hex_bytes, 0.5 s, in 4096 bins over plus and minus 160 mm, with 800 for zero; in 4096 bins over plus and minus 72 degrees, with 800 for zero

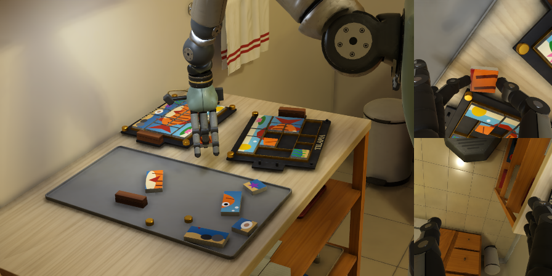R 491 575 1383, 0 100 0, -97 0 25, 126, tips 0 -75 145, 23 74 147, 0 74 147, -23 74 147. L -48 722 1445, 0 100 -2, -7 2 100, 36, tips 0 28 145, 23 -87 141, 0 -25 146, -23 -79 145. Base. Camera 1632, -3 45 89, 100 6 0

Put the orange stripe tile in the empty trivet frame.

80080080080080080000080080080080080080080080080080080080047E93E7F780F819C7FD45800800800800800800800800800800800800800800800
